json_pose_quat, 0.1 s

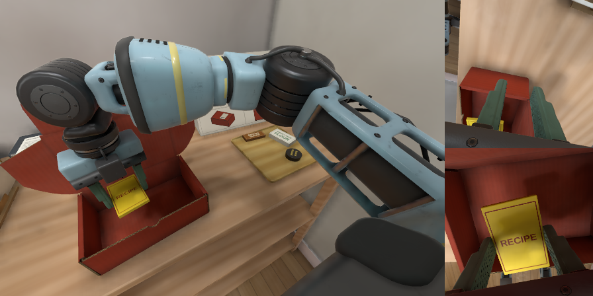R 494 28 968, 0 0 -100, 20 -98 0, 58. L 519 247 1043, 3 -25 -97, 100 8 1, 30. Base. Head -29 39. Camera 209 -41 1260, 68 -37 -63, -48 -88 0
{"right": {"position": [0.494, 0.028, 0.968], "rotation": [0.002, 0.995, 0.099, -0.001], "gripper": 0.058}, "left": {"position": [0.519, 0.247, 1.043], "rotation": [0.096, 0.673, 0.729, -0.082], "gripper": 0.030}, "base": [0.000, 0.000, 0.000], "head": [-0.499, 0.682]}

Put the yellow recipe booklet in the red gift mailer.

{"right": {"position": [0.493, 0.060, 0.966], "rotation": [0.002, 0.999, 0.034, -0.001], "gripper": 0.054}, "left": {"position": [0.520, 0.247, 1.042]}}
